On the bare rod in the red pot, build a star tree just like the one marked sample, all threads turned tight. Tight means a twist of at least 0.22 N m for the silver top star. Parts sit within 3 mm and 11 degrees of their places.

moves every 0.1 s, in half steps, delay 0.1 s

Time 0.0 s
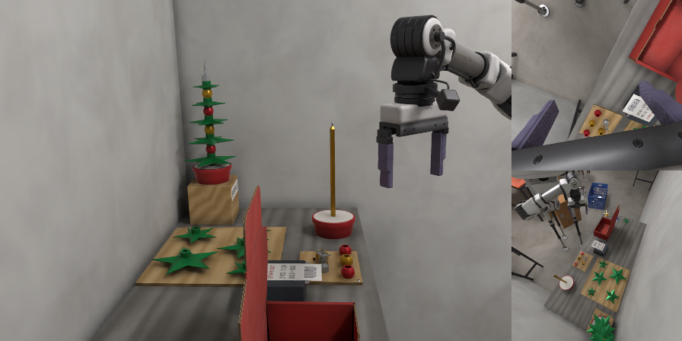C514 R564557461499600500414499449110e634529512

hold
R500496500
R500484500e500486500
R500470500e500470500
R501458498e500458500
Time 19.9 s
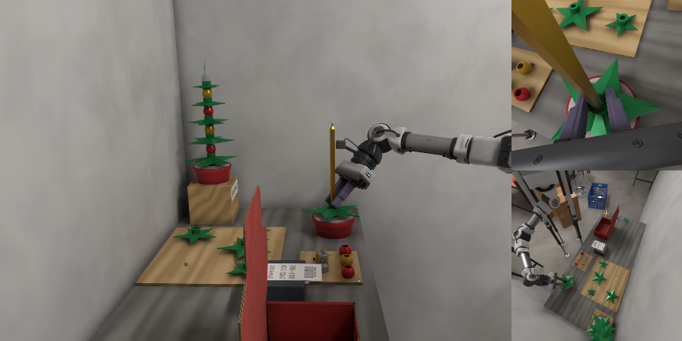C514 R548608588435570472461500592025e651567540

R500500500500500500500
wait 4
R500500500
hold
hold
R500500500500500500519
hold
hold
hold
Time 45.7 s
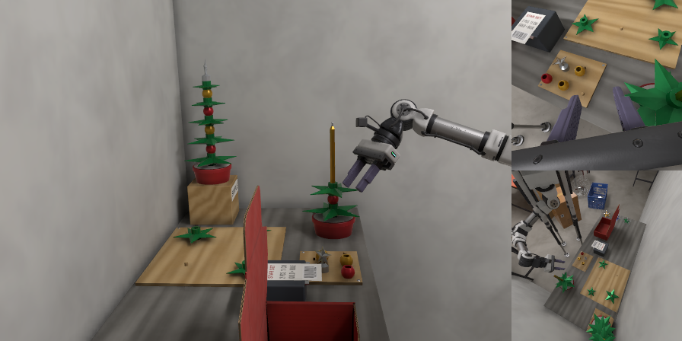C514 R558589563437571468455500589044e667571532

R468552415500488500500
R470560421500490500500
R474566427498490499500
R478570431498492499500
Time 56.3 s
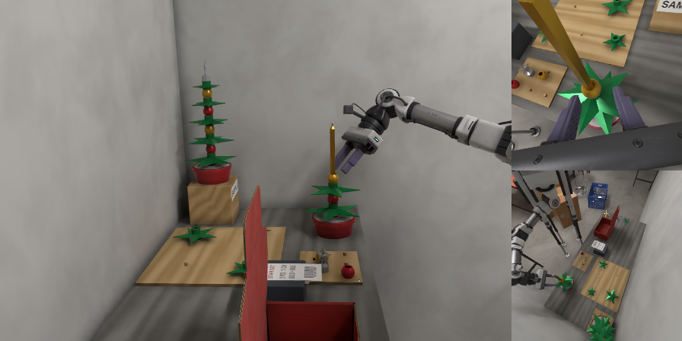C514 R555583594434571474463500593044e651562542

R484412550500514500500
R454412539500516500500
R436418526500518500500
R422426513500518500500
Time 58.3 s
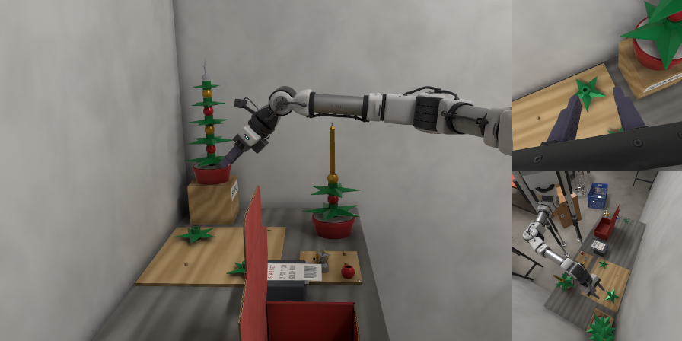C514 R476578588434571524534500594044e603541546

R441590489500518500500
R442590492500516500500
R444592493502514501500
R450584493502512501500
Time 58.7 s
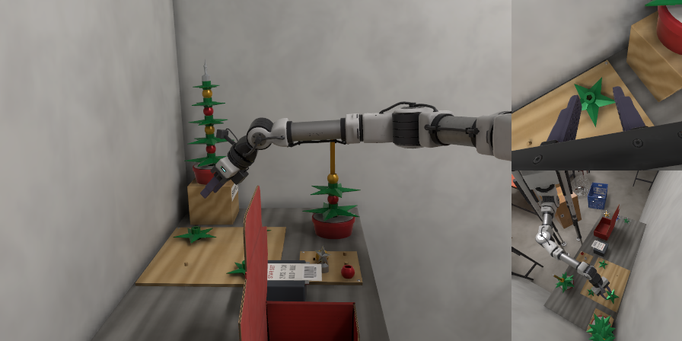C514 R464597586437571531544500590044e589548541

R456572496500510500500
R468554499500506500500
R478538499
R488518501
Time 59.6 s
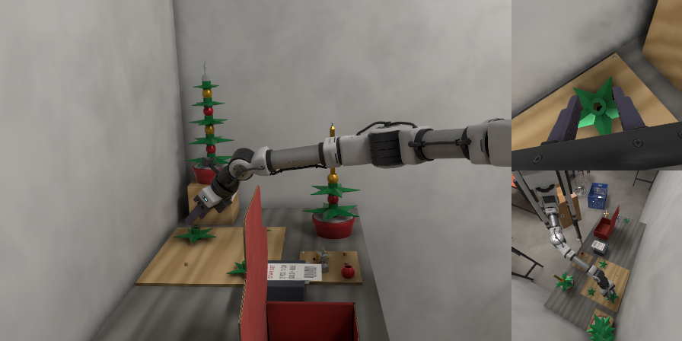C514 R454612585439571535549500587044e574557532

R496508498
R497510497
R499510497
R498510499
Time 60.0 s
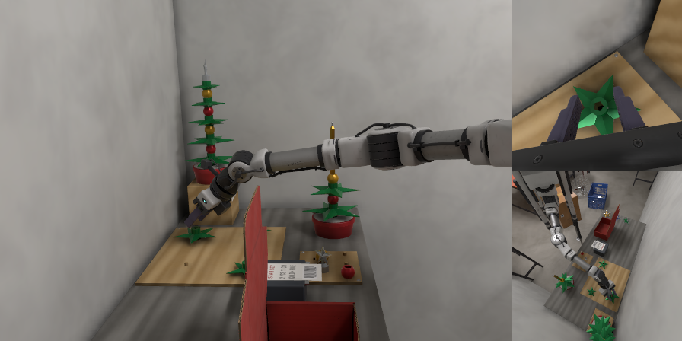C514 R454614584439571535549500587044e574557531

R498510499
R500510500
R500510500
R500510500
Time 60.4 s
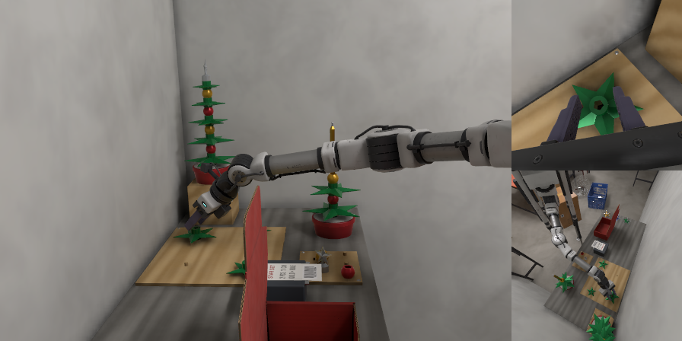C514 R454616584439571535549500587044e573558531

R498512499
R500512500
R500510500
hold
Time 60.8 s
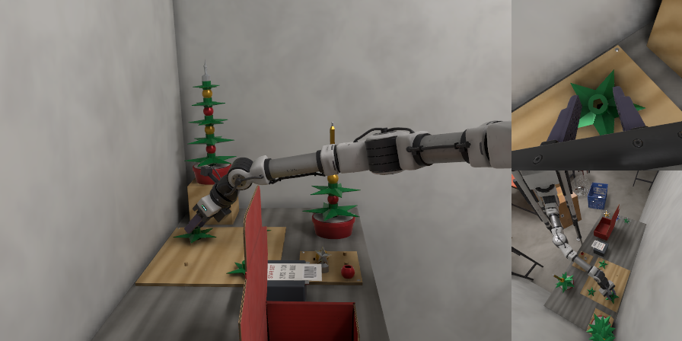C514 R454618584439571535549500587044e572560530

hold
hold
R500500500500502500472
hold
hold
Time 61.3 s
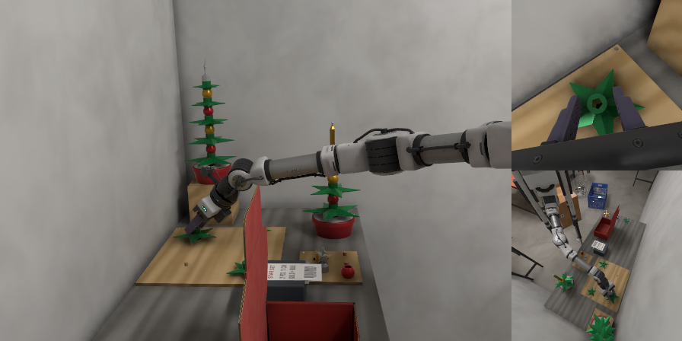C514 R454619584439571535550500587044e572560530

hold
hold
hold
hold
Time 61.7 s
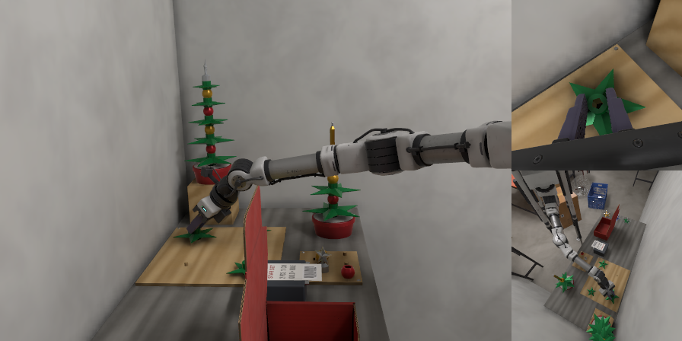C514 R454619584439571536550500587025e572560530

hold
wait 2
R503478499
R507454499500498500500
R525430498500494500500
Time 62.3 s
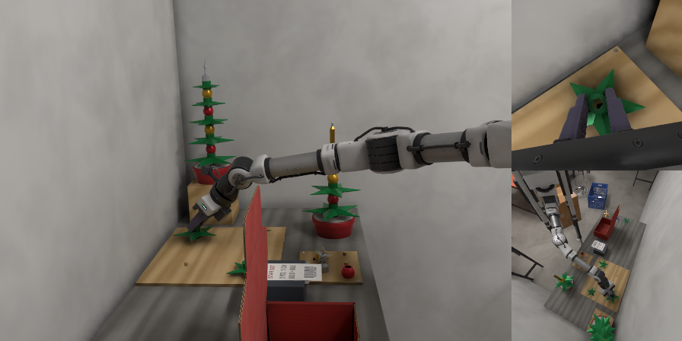C514 R454616584439571536550500587025e573559531

R543418497500490500500
R561416497500486500500
R568420495498482499500
R572422495498478499500
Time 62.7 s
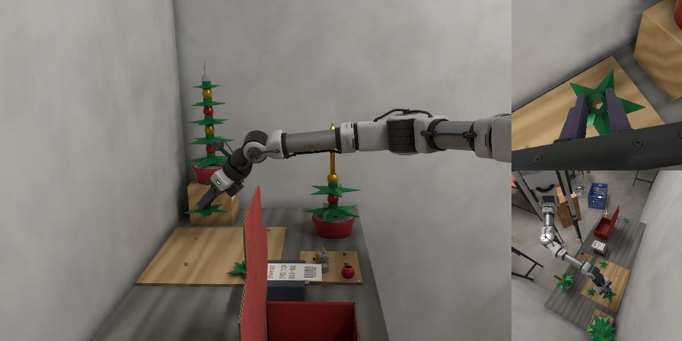C514 R464599583436570531543499590025e586551539

R574424496498476499500
R573424498500474500500
R573422498500472500500
R573422498498472499500
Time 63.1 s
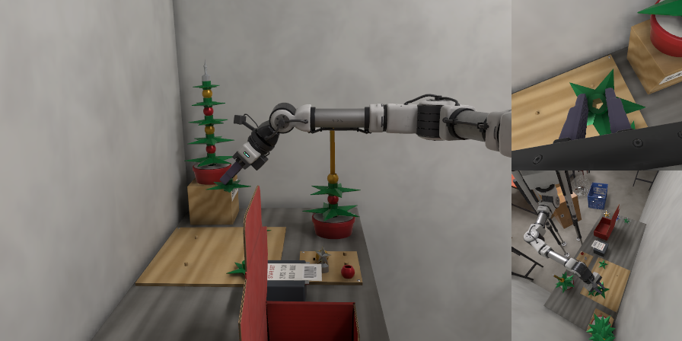C514 R479583583432571520527499596025e605545546

R572422500498472499500
R572422500500470500500
R574422500500470500500
R575424503499470502500
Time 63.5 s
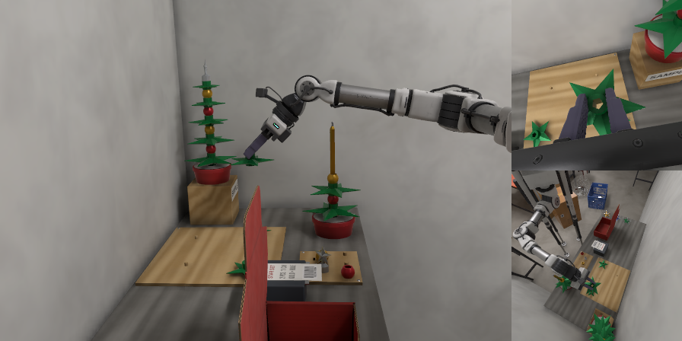C514 R494567582430571506507499600025e619541548

R577426504497470501500
R581428506498472499500
R584432507500472500500
R588438509500474500500
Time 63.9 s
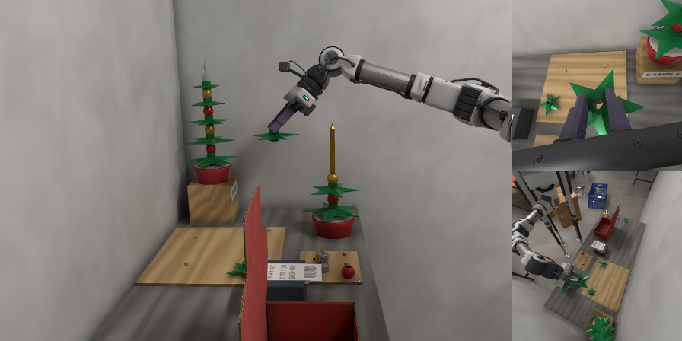C514 R511552583430571491487500599025e628538548

R592446510500474500500
R598458511500476500500
R603470511500478500500
R596486510498482499500
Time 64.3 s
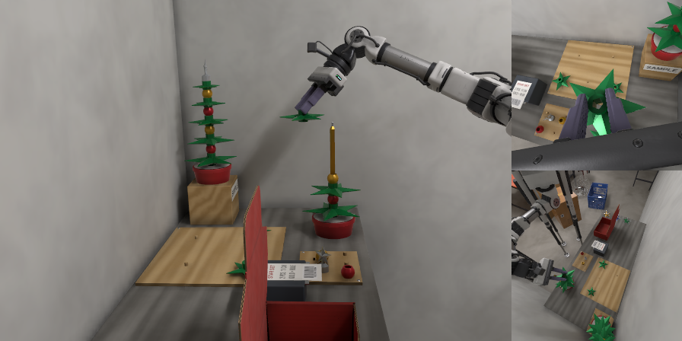C514 R528542585432571481472499596025e636535547

R584498509498486499500
R560506507
R540510505500496500500
R519508502
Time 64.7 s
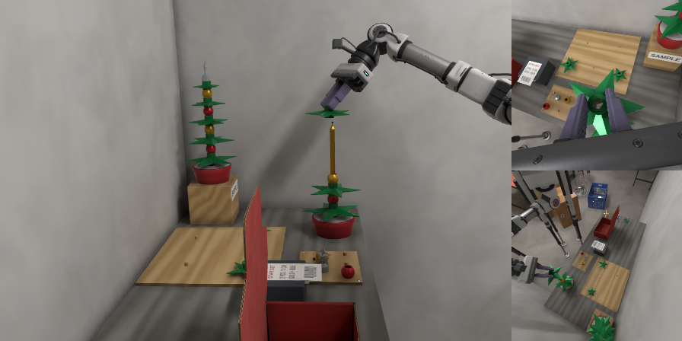C514 R546541587434571474463500593025e645537546

hold
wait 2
R501502503
R500506504
R501510503
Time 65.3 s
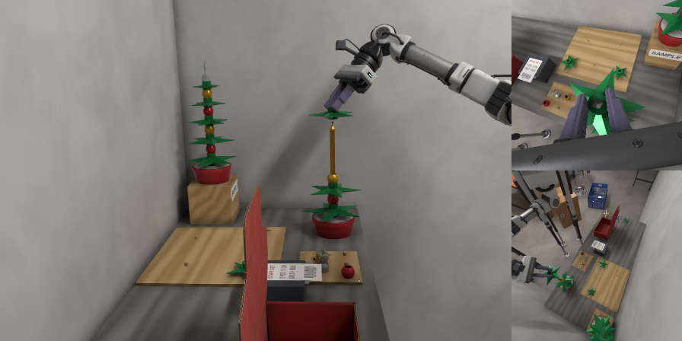C514 R548542587434571474462500593025e646537545

R500512500
R500512500
R500512500
R500510500
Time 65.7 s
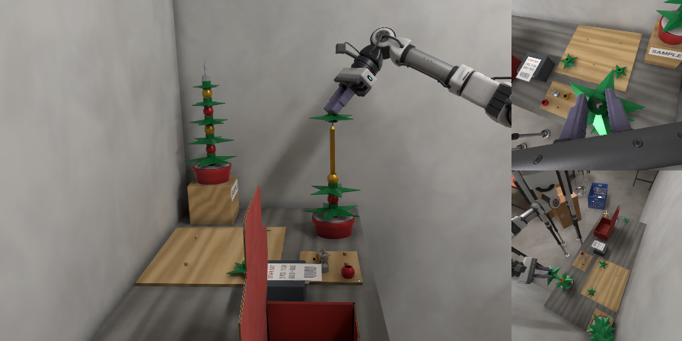C514 R548544588435571474462500593025e647539545

R500510500
R500510500
R500512500
R500512500
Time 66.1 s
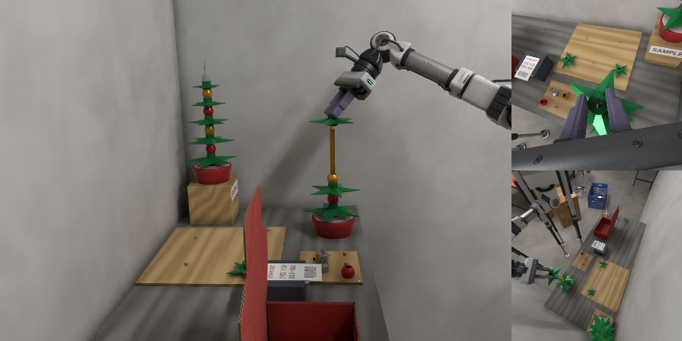C514 R548546588434571474462500593025e647540545

R500512500
R500512500
R500510500
R502506501
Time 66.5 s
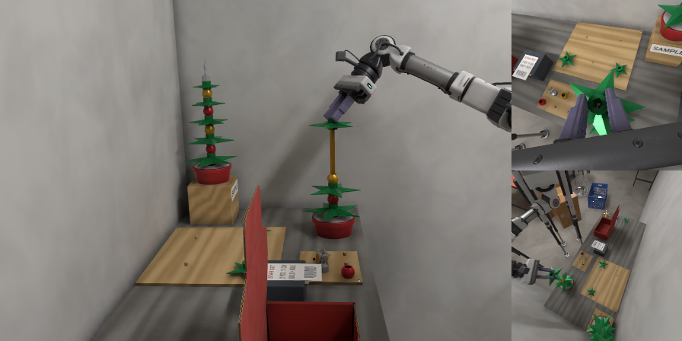C514 R548549588434571474462500593025e647542545

R502502501
hold
hold
R500520500
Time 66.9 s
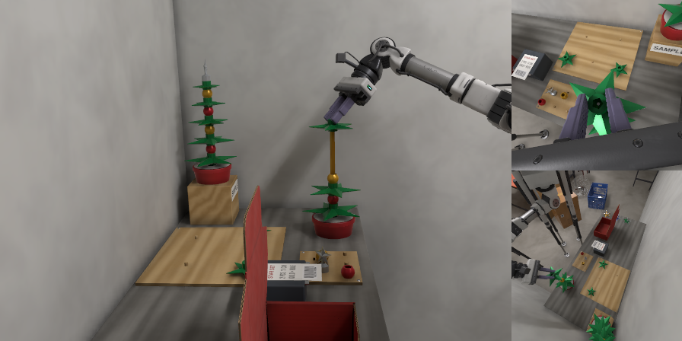C514 R548550588434571473462500593025e648542545

R500540500
R500562500
R500576500
R500582500
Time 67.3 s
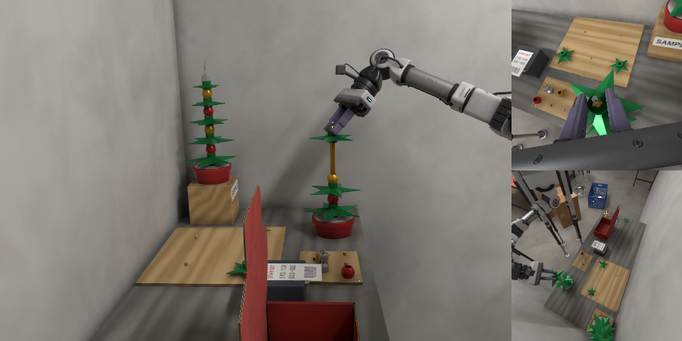C514 R548559588434571474462500593025e649547545

R500580500
R500566500
R500552500
R500536500
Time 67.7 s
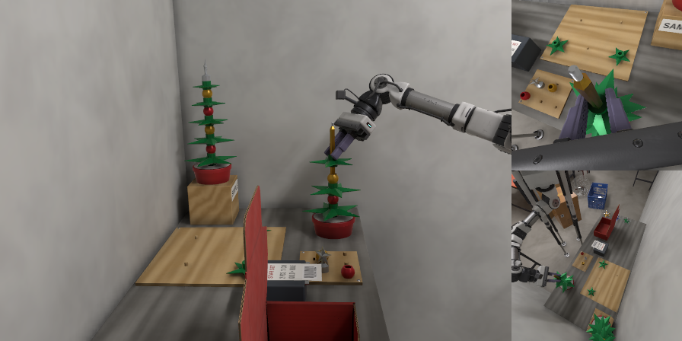C514 R548574588434571473462500593025e651556543

R500524500
R500512500
hold
hold
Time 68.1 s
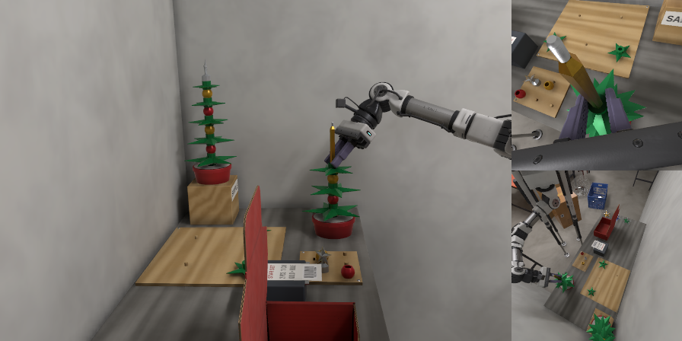C514 R548579588435571474462500593025e651559543

R500500500498500499519
hold
hold
hold
hold
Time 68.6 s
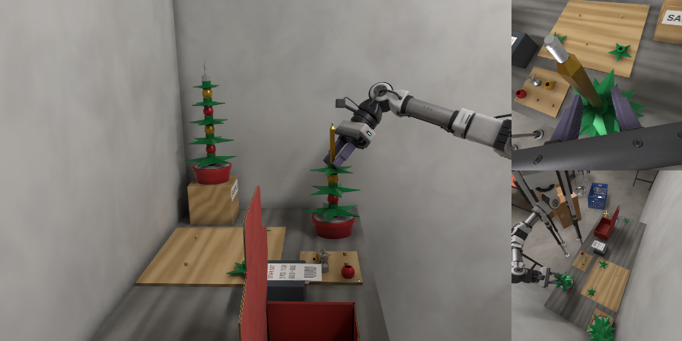C514 R548579588435571473462501593044e651559543

hold
R512496499
R531488499
R552480482500498500500
R563478452500494500500
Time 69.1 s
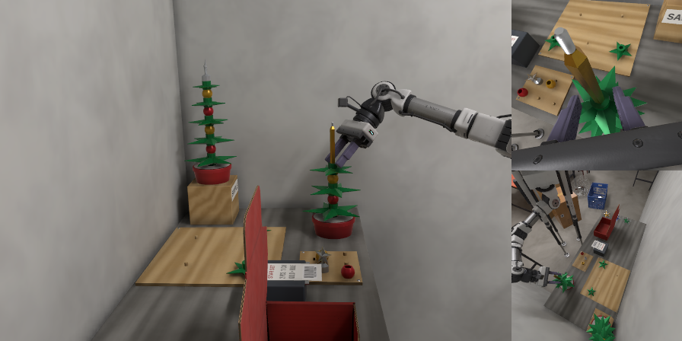C514 R551578587435571473462501593044e653559542

R555484422500492500500
R535492402500490500500
R514506390500488500500
R498518387498488499500
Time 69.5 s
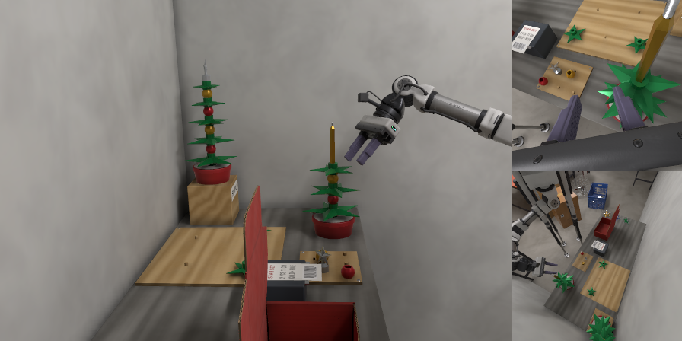C514 R561575573436571471458500591044e666561536

R486530390498486499500
R479540394498486499500
R477550400500486500500
R475556403499486502500
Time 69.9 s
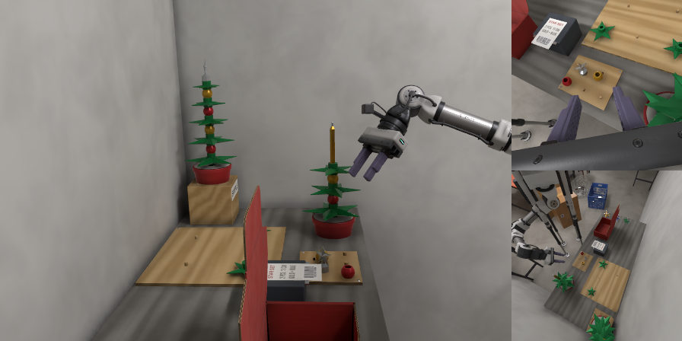C514 R559580550439571465450500587044e671568530

R475562410499486502500
R474568416498486499500
R472574422498488499500e482548486
R470578425500488500500e481550483
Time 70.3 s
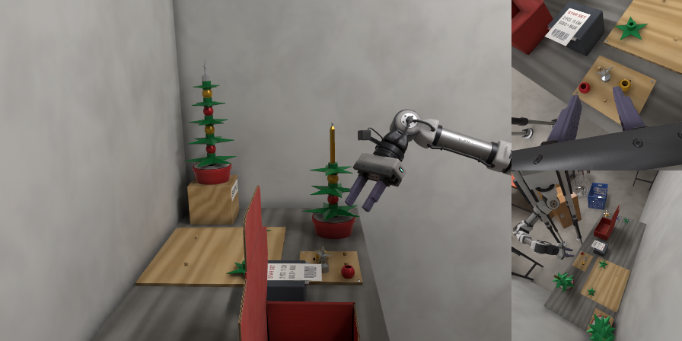C514 R554593531442571459442500581044e671577527

R470578436500490500500
R470576449500492500500
R474564464
R479546478500498500500
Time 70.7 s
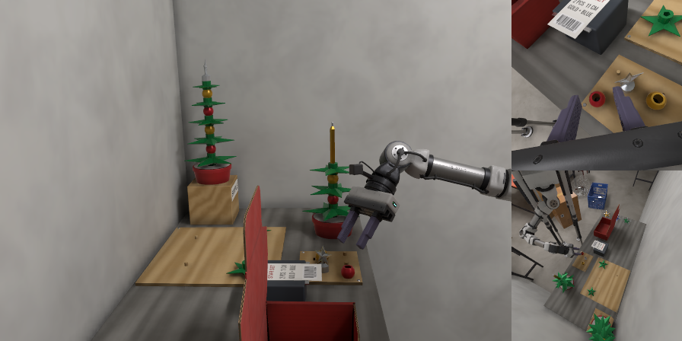C514 R547610517446570454436500577044e666587524

R485526489
hold
R500502500
hold
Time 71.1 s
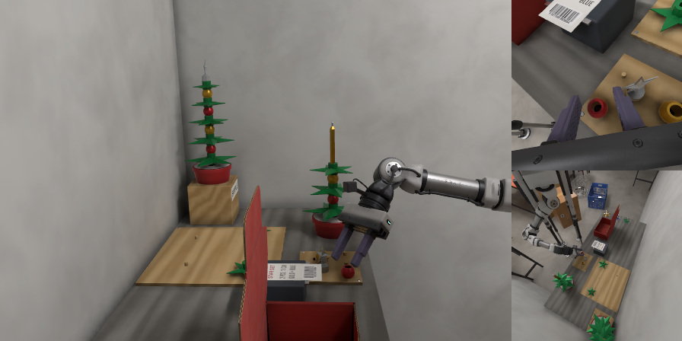C514 R544617514446570454435500576044e664590523

hold
R500502500
R501506498
R503510497
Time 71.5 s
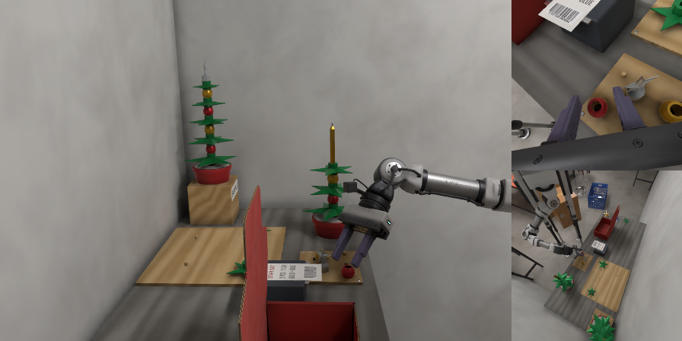C514 R544617513446570454435500576044e664590523

R503510497
R503510499
R501510498
R501512498
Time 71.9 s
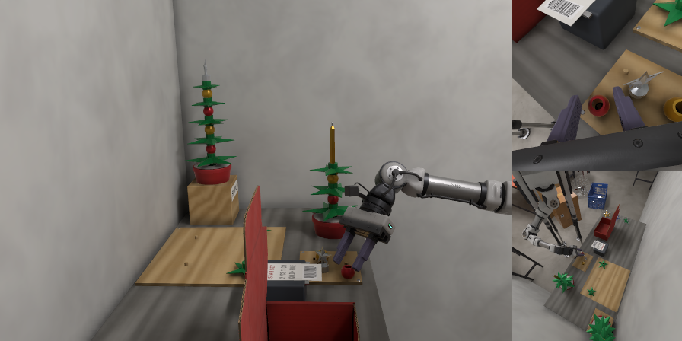C514 R545619513446570454435500576044e665590522

R501512498
R500510500
R500510500
R500512500
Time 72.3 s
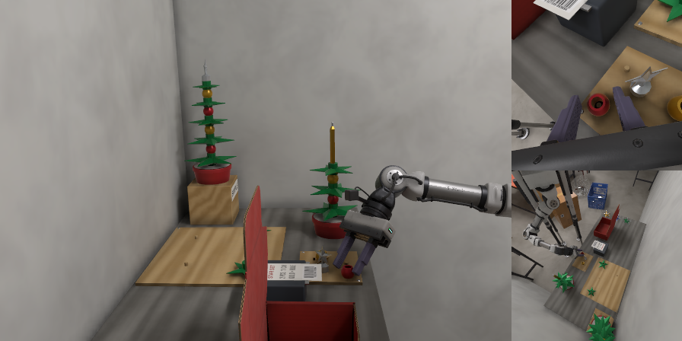C514 R545621513446570454435500576044e665591521

R500512500
R500508500
hold
hold
